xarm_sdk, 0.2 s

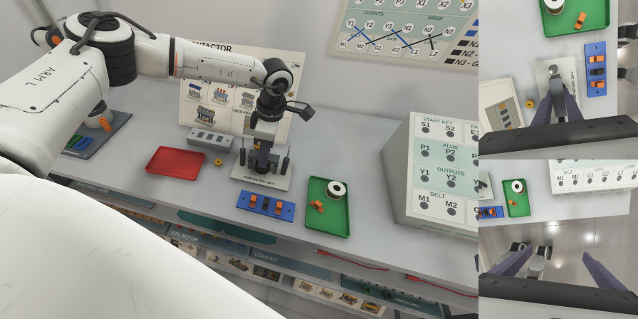R 350 -267 254, 0 0 -100, 0 -100 0, 128. L 529 173 61, 0 0 -100, -97 -23 0, 28. Base. Head 29 49. Camera 138 38 532, 57 32 -76, 49 -87 0
right.set_servo_cartesian([349.9, -266.8, 254.3, -180.0, 0.0, 0.0])
right.set_gripper_position(850)
left.set_servo_cartesian([528.7, 173.3, 60.6, 180.0, -0.1, -76.8])
left.set_gripper_position(183)
base.move(0.0, 0.0, 0.0)
head.move(29.4, 49.2)

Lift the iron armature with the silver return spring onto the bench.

right.set_servo_cartesian([349.7, -266.8, 254.3, -180.0, 0.0, 0.0])
left.set_servo_cartesian([520.9, 171.0, 81.1, 180.1, -0.1, -76.8])
left.set_gripper_position(0)
base.move(-0.2, 0.0, 0.0)
head.move(29.3, 49.2)
